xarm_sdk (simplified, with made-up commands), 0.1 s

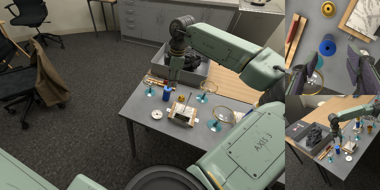R 723 109 922, -1 -1 -100, -90 -44 1, 52. Base. Camera 228 34 1338, 61 29 -74, 43 -90 0
arm.set_servo_cartesian([723.1, 109.1, 922.1, 179.5, -0.2, -64.0])
arm.set_gripper_position(366)
base.move(0.0, 0.0, 0.0)

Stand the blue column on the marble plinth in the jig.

arm.set_servo_cartesian([730.4, 117.0, 899.1, 180.0, -0.2, -62.0])
base.move(0.0, -0.2, 0.0)
